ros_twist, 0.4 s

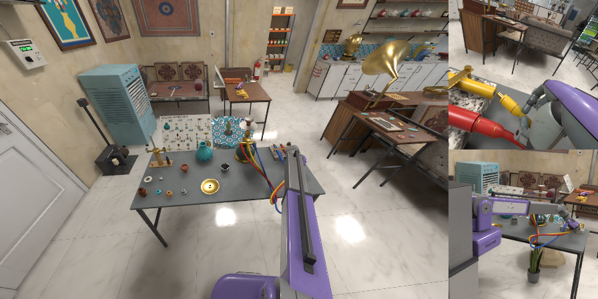R 858 -323 51, 36 3 -93, 2 -100 -3, 0, tips 17 38 103, 19 58 106, 7 33 70, -8 29 64, -17 31 57. Base. Camera 41 175 858, 76 4 -65, 5 -100 0

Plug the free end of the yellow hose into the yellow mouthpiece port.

twist: {linear: {x: 0.006, y: 0.003, z: -0.013}, angular: {x: 0.00, y: 0.00, z: 0.00}}
gripper: {position: 0.000}
thumb: {thumb_x: 0.000, thumb_y: 0.000, thumb_z: 0.000}
index: {index_x: 0.000, index_y: 0.000, index_z: 0.000}
middle: {middle_x: 0.000, middle_y: 0.000, middle_z: 0.000}
ring: {ring_x: 0.000, ring_y: 0.000, ring_z: 0.000}
little: {little_x: 0.000, little_y: 0.000, little_z: 0.000}
cmd_vel: {linear: {x: 0.000, y: 0.000}, angular: {z: 0.000}}
